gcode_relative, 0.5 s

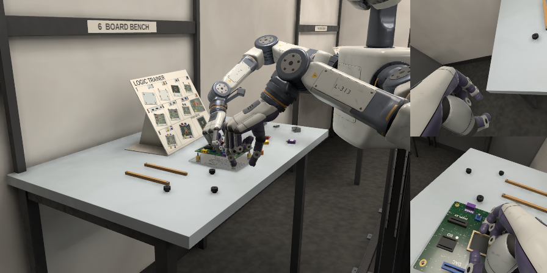R 467 -158 39, -33 23 -91, 57 82 0, 19, tips 17 23 107, 17 69 108, 6 45 63, -10 43 56, -22 41 51. L 469 311 161, 0 0 -100, -100 0 0, 13, tips 15 -27 124, 15 -67 126, 7 -43 74, -10 -41 66, -22 -39 59. Base. Camera 573 1092 433, -3 -96 -27, -100 3 0

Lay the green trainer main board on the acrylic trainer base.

T1 G91 G1 X0.0 Y-0.2 Z-10.0 A0.0 B-0.4 C-0.5 S3.9
T2 G91 G1 X0.0 Y0.0 Z0.0 A0.0 B0.0 C0.0 S12.8
